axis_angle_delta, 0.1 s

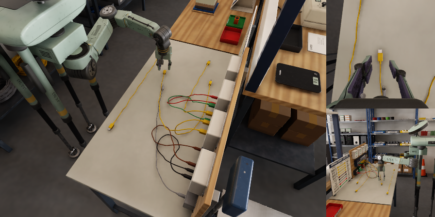R 532 317 866, -4 20 -98, 98 20 0, 46. Base. Camera 882 -548 1664, -23 56 -79, 92 38 0

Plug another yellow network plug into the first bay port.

position: 0.0 0.0 -0.3; rotation: 0.00 0.00 1.00 0.5
